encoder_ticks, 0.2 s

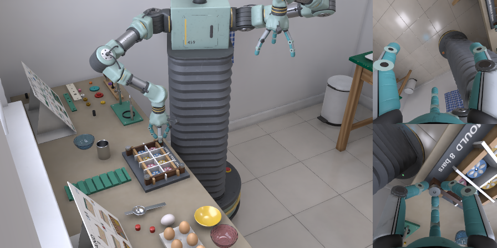R joints 84 38 -132 121 -140 65 -45, 347 -202 62, -1 0 -100, 53 -85 0, 30, tips 0 -23 147, 20 12 146, -20 12 147. L joints 124 59 -89 118 -111 138 -58, 358 290 506, 0 0 -100, 34 -94 0, 142, tips 0 82 147, 71 -41 147, -71 -41 147. Torso joints 477. Base. Camera 1908 -127 1200, -83 3 -56, 4 100 -1
3003,2481,549,3423,461,2786,1541,30,0,-23,147,20,12,146,-20,12,147,3463,2714,1039,3390,784,3615,1390,142,0,82,147,71,-41,147,-71,-41,147,477,0,0,2048

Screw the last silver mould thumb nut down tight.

3064,2431,450,3426,475,2692,1255,30,0,-23,147,20,12,146,-20,12,146,3464,2714,1039,3389,784,3615,1389,142,0,82,147,71,-41,147,-71,-41,147,476,0,0,2048
